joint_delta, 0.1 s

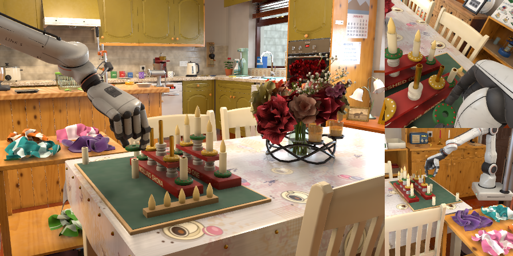R joints -26 1 112 -52 50 78, 613 184 906, 15 22 -96, 80 -59 -1, 26, tips 21 34 176, 21 98 178, 9 63 90, -14 59 80, -31 59 73. Torso joints 333. Camera 695 -863 1136, 8 98 -18, 100 -9 -1

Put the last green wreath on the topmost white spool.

R502524410522561424485t501512498i501489498m500501499r500501500l500500500
